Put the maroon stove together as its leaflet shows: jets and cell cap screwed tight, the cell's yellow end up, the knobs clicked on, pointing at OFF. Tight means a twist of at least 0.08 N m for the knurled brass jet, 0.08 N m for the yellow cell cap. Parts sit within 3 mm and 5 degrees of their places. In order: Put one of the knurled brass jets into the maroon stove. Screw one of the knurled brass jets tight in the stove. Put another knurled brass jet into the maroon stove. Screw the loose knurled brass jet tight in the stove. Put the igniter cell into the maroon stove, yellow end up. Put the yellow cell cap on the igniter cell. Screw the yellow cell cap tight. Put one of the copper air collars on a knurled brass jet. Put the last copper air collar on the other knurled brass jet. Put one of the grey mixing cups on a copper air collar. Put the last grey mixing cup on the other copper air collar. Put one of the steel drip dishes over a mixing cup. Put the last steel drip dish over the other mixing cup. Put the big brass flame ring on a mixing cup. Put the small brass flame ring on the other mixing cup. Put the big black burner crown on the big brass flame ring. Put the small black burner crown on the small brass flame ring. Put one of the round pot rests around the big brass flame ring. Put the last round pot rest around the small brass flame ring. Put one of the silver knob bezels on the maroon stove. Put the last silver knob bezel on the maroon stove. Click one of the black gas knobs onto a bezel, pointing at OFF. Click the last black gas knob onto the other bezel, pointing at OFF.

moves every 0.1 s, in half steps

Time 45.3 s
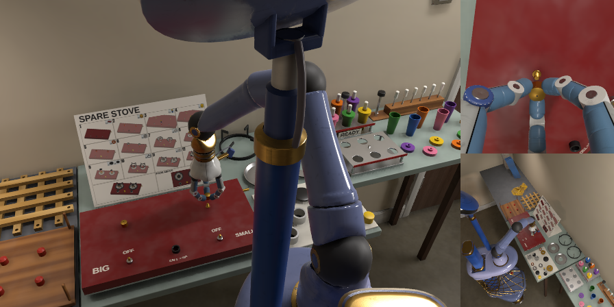C539 R482707464500600500513500401012t500486646i513507646m488507646e535594427

R500510500
R500510500
R500512500
R500512500
R500512500
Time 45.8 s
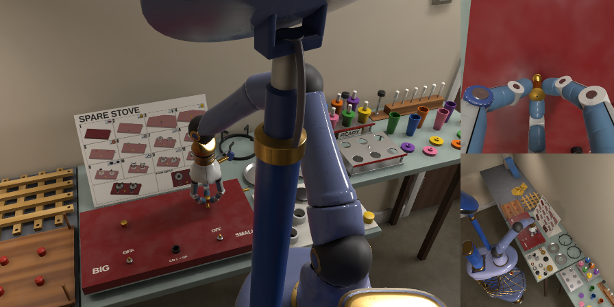C539 R482710465500600500513500401012t500486646i512507646m488507646e534595428

R498510499
R498510499
R500510500
R502512501
R500512500
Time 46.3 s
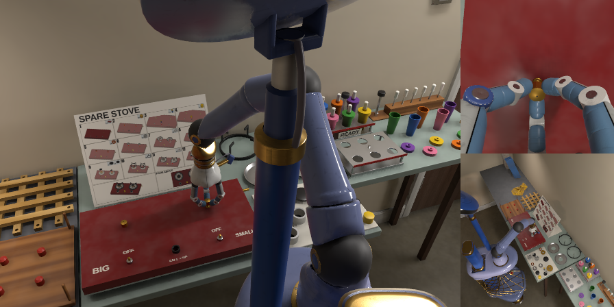C539 R482713465500600500513500401012t500486646i512507646m488507646e534597429

R500510500
R500510500
R501510498
R500510500
R500508500
